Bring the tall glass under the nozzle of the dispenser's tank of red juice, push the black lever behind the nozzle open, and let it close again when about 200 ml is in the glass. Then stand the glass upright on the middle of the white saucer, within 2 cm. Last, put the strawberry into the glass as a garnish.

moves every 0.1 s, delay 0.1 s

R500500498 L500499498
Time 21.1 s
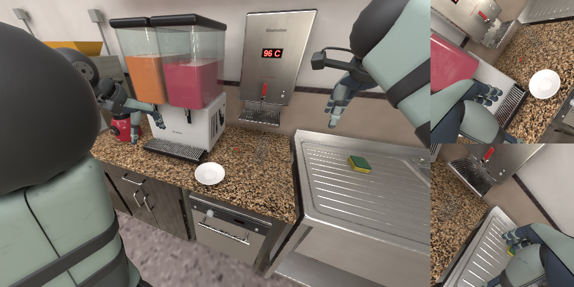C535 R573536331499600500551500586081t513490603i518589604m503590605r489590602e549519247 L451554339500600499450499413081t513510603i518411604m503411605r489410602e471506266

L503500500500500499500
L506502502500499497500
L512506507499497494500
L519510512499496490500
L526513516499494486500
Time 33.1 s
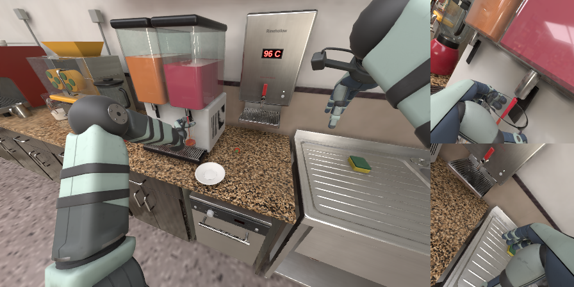C535 R573536331500600500551500586081t513490603i518589604m503590605r489590602e550519247 L466583414555513583584499445050t512493604i516431605m503430605r489429602e446529312

hold
hold
hold
hold
hold
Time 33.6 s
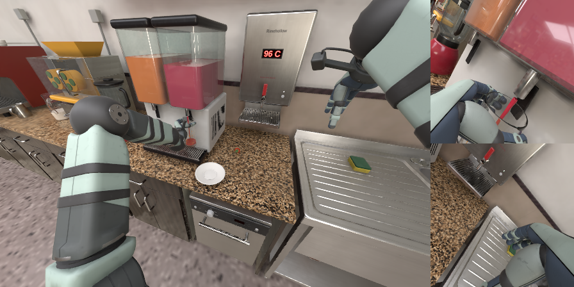C535 R573536331500600500551500586081t513490603i518589604m503590605r489590602e550519247 L466583414555513583584499445050t512493604i516431605m503430605r489429602e446529312

hold
L503497503500501500500
hold
hold
hold
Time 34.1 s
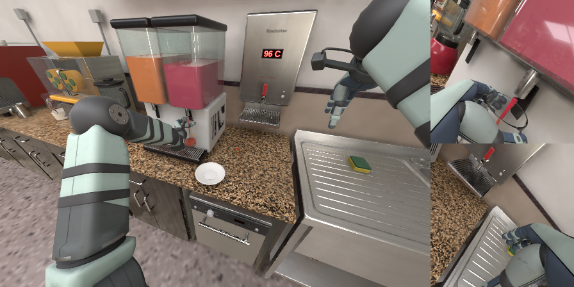C535 R573536331500600500551500586081t513490603i518589604m503590605r489590602e550519247 L466583414555513582583499445050t512493604i516431605m503430605r489429602e446530312

hold
hold
hold
hold
hold
